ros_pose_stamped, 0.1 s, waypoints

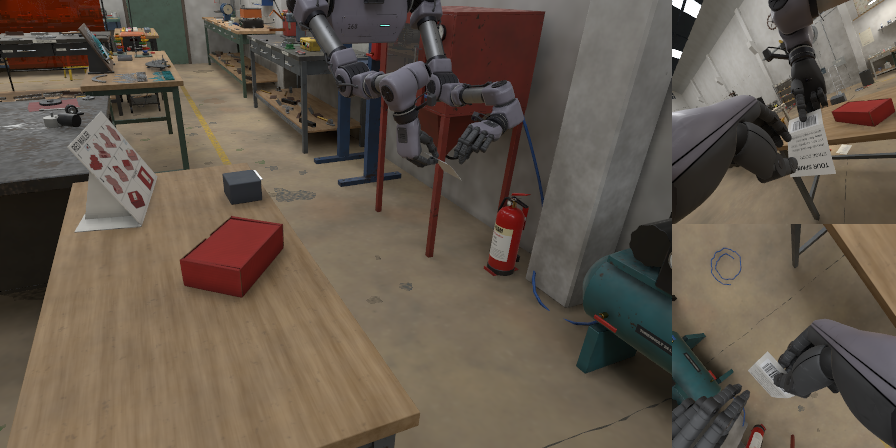R 625 -50 1039, -13 83 -54, 31 -49 -82, 0, tips 15 39 124, 21 53 125, 5 48 125, -12 42 58, -28 39 52. L 624 41 1030, 12 -60 -79, -48 66 -58, 24, tips 15 -27 124, 22 -66 125, 5 -67 125, -11 -40 66, -27 -38 60. Base. Camera 1649 -741 1447, -83 33 -45, 36 93 1
right_pose: {position: {x: 0.6254, y: -0.0496, z: 1.0388}, orientation: {x: -0.862, y: -0.167, z: -0.019, w: 0.478}}
right_gripper: {position: 0.0000}
right_thumb: {thumb_x: 0.0149, thumb_y: 0.0392, thumb_z: 0.1240}
right_index: {index_x: 0.0210, index_y: 0.0533, index_z: 0.1249}
right_middle: {middle_x: 0.0050, middle_y: 0.0485, middle_z: 0.1245}
right_ring: {ring_x: -0.0117, ring_y: 0.0424, ring_z: 0.0575}
right_little: {little_x: -0.0275, little_y: 0.0393, little_z: 0.0518}
left_pose: {position: {x: 0.6240, y: 0.0405, z: 1.0299}, orientation: {x: 0.255, y: -0.911, z: 0.323, w: 0.025}}
left_gripper: {position: 0.0242}
left_thumb: {thumb_x: 0.0152, thumb_y: -0.0275, thumb_z: 0.1241}
left_index: {index_x: 0.0222, index_y: -0.0665, index_z: 0.1251}
left_middle: {middle_x: 0.0050, middle_y: -0.0668, middle_z: 0.1254}
left_ring: {ring_x: -0.0113, ring_y: -0.0400, ring_z: 0.0665}
left_little: {little_x: -0.0270, little_y: -0.0375, little_z: 0.0599}
base: {forward: 0.0000, left: 0.0000, turn_left: 0.000}

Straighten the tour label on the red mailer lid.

right_pose: {position: {x: 0.6253, y: -0.0499, z: 1.0387}, orientation: {x: -0.863, y: -0.173, z: -0.014, w: 0.475}}
right_thumb: {thumb_x: 0.0159, thumb_y: 0.0467, thumb_z: 0.1223}
right_index: {index_x: 0.0210, index_y: 0.0501, index_z: 0.1241}
right_middle: {middle_x: 0.0050, middle_y: 0.0450, middle_z: 0.1232}
right_ring: {ring_x: -0.0115, ring_y: 0.0416, ring_z: 0.0582}
right_little: {little_x: -0.0275, little_y: 0.0393, little_z: 0.0516}
left_pose: {position: {x: 0.6242, y: 0.0406, z: 1.0300}, orientation: {x: 0.255, y: -0.911, z: 0.323, w: 0.025}}
left_gripper: {position: 0.0247}
left_thumb: {thumb_x: 0.0151, thumb_y: -0.0261, thumb_z: 0.1245}
left_index: {index_x: 0.0224, index_y: -0.0671, index_z: 0.1255}
left_middle: {middle_x: 0.0050, middle_y: -0.0674, middle_z: 0.1254}
left_ring: {ring_x: -0.0113, ring_y: -0.0401, ring_z: 0.0671}
left_little: {little_x: -0.0270, little_y: -0.0375, little_z: 0.0605}
base: {forward: 0.0106, left: -0.0042, turn_left: -0.042}
